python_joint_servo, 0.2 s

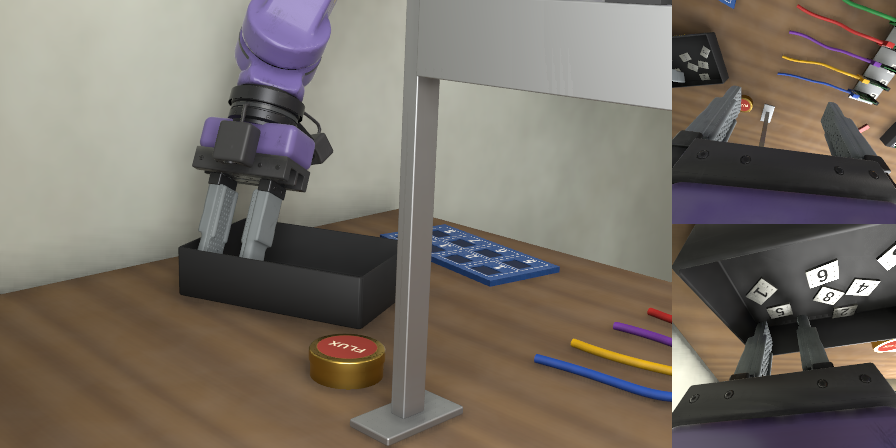R joints 120 5 -3 83 44 -17 -54, 647 -274 834, 43 12 -89, -27 96 0, 32. L joints 139 -5 36 71 4 -86 62, 546 17 1072, 0 0 -100, 0 100 0, 94. Torso joints 738. Camera 1216 342 1093, -73 -63 -26, -66 75 2
right.servo_j([2.089, 0.090, -0.055, 1.448, 0.775, -0.299, -0.947])
right.gripper.move(0.032)
left.servo_j([2.420, -0.079, 0.621, 1.240, 0.078, -1.506, 1.084])
left.gripper.move(0.094)
torso.move(0.738)

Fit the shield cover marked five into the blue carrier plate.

right.servo_j([2.052, 0.092, -0.065, 1.394, 0.756, -0.371, -0.944])
left.servo_j([2.420, -0.080, 0.621, 1.239, 0.078, -1.507, 1.084])
